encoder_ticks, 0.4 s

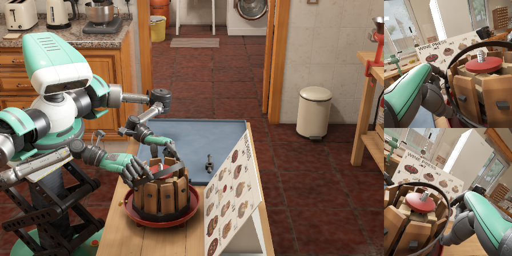R joints 98 66 -71 123 42 -48 64, 615 -142 181, 49 28 -82, 83 13 54, 50, tips 8 2 124, 13 91 125, 6 44 66, -10 40 59, -21 40 53. L joints 94 43 -79 124 13 -76 102, 606 35 132, 57 -31 -76, -82 -24 -52, 50, tips 8 -3 124, 12 -91 125, 6 -44 66, -10 -41 59, -21 -40 53. Torso joints 126. Base. Camera 1422 -1146 1030, -46 76 -46, 86 52 0
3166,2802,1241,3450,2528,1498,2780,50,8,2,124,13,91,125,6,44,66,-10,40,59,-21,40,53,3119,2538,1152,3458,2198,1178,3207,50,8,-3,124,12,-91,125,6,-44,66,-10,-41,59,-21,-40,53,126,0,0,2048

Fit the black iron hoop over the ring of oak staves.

3173,2794,1246,3452,2537,1490,2779,35,15,11,125,15,81,126,6,44,63,-10,40,57,-21,41,51,3128,2534,1162,3463,2212,1173,3199,35,15,-10,125,15,-83,126,6,-45,63,-10,-42,57,-21,-41,51,126,0,0,2048
